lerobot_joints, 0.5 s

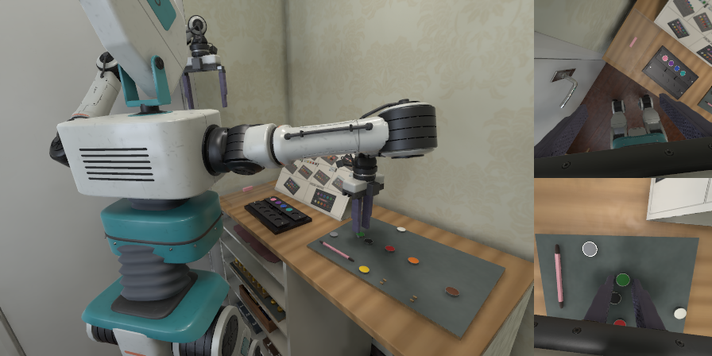R joints 54 105 -71 114 -88 72 -34, 288 -516 45, 0 0 -100, 70 -72 0, 32. L joints 135 6 -99 57 -49 111 -125, 439 37 436, 0 0 -100, 0 -100 0, 128. Torso joints 350. Base. Camera -470 -430 480, 91 26 -33, 25 -97 -7
{"right_j1.pos": 54.4, "right_j2.pos": 105.1, "right_j3.pos": -71.3, "right_j4.pos": 113.7, "right_j5.pos": -88.1, "right_j6.pos": 71.8, "right_j7.pos": -34.3, "right_grip.pos": 25, "left_j1.pos": 135.4, "left_j2.pos": 6.0, "left_j3.pos": -98.6, "left_j4.pos": 56.7, "left_j5.pos": -49.1, "left_j6.pos": 111.3, "left_j7.pos": -124.8, "left_grip.pos": 100, "t1.pos": 350.1, "forward.pos": 0.0, "left.pos": 0.0, "turn_left.pos": 0.0}

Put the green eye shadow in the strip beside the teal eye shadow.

{"right_j1.pos": 52.8, "right_j2.pos": 103.9, "right_j3.pos": -73.3, "right_j4.pos": 112.9, "right_j5.pos": -89.6, "right_j6.pos": 68.6, "right_j7.pos": -33.8, "right_grip.pos": 12, "left_j1.pos": 135.4, "left_j2.pos": 6.0, "left_j3.pos": -98.6, "left_j4.pos": 56.6, "left_j5.pos": -49.1, "left_j6.pos": 111.3, "left_j7.pos": -124.8, "left_grip.pos": 100, "t1.pos": 350.1, "forward.pos": 0.0, "left.pos": 0.0, "turn_left.pos": 0.0}
